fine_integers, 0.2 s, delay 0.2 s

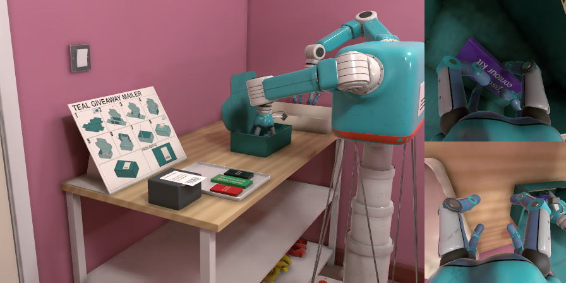R 372 -258 163, 6 27 -96, 73 65 23, 70, tips 0 -41 123, 41 0 123, 0 42 123, -41 0 123. L 455 -21 19, 0 1 -100, -100 3 0, 52, tips 0 23 121, 19 0 91, 0 -43 128, -20 0 91. Base. Camera -304 1642 535, 50 -82 -27, -86 -52 0
37226,-25821,16266,-12249,-28090,-4211,6968,0,-4132,12303,4130,0,12278,0,4176,12316,-4091,0,12273,45539,-2089,1936,-21767,22526,98,5217,0,2279,12148,1943,0,9136,0,-4278,12753,-1952,0,9083,0,0,0

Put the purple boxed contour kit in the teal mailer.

37249,-25823,16260,-12247,-28089,-4209,7022,0,-4119,12311,4163,0,12282,0,4208,12267,-4124,0,12277,45575,-2082,1542,-21779,22530,124,4025,0,3193,12258,1955,0,9129,0,-3866,12541,-1964,0,9076,-2,1,5
